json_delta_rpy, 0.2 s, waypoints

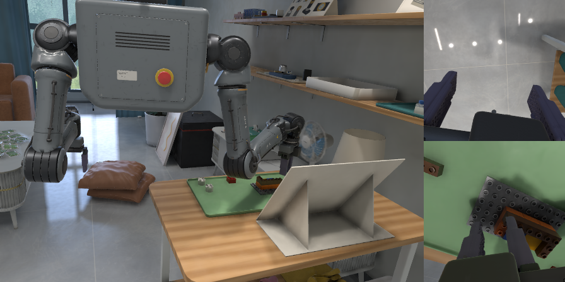R 244 -551 81, 0 1 -100, -75 66 0, 31. L 249 302 65, 0 0 -100, 0 -100 0, 94. Base. Camera -943 -84 591, 94 -12 -31, -10 -99 8

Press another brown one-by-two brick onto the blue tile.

{"right": {"position": {"x": 0.1, "y": -35.7, "z": -5.0}, "rotation": {"roll": -0.1, "pitch": 0.5, "yaw": 13.5}}, "left": {"position": {"x": -0.1, "y": 0.1, "z": -0.1}}}
